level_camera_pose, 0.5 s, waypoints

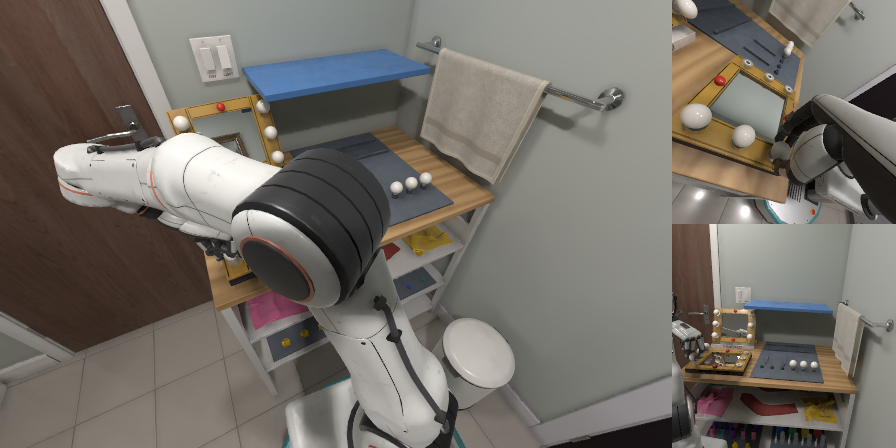R -248 501 415, 0 100 0, 95 0 32, 29, tips 18 40 176, 34 89 178, 9 90 178, -15 61 79, -31 60 73. Base. Head -20 45. Camera 584, 0 71 71, 100 0 0
R438625354500600500595500532029t500500500i500500500m500500500r500500500l500500500 B500500500 E500500

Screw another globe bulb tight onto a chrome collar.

R438625354500600499595500532035t500496500i500504500m500504500r500501500l501500500
